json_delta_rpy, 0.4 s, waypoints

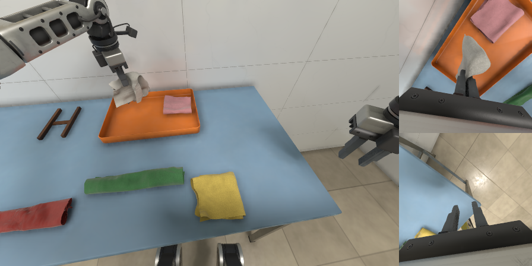R 318 -370 130, 0 0 -100, -52 -85 0, 30. L 609 264 158, 12 1 -99, -82 -56 -11, 3. Base. Head 0 49. Camera 118 0 443, 66 0 -75, 0 -100 0

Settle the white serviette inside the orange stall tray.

{"right": {"position": {"x": 0.1, "y": 0.2, "z": 0.2}}, "left": {"position": {"x": 0.1, "y": -2.8, "z": 4.0}, "rotation": {"roll": -2.0, "pitch": -0.7, "yaw": 15.3}, "grip": 0.00}, "base": {"forward": -0.1, "left": 0.0, "turn_left": 0.0}, "head": {"pan": -0.1, "tilt": 0.0}}
